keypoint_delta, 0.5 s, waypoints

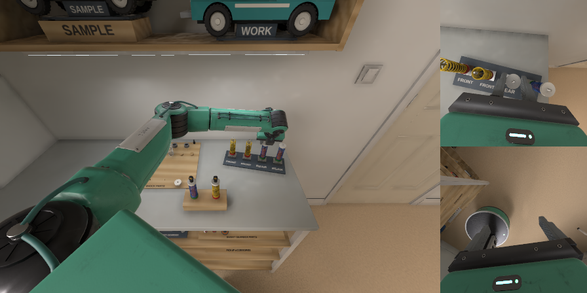R 550 514 6, 0 100 0, 86 0 -51, 110. L 222 518 618, 7 87 49, 99 0 -13, 31. Base. Head 31 41. Camera 659, 0 66 75, 100 0 0

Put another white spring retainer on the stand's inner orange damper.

R500500500500500501500500501 L500502500517500499485500503 B500500500 E499500
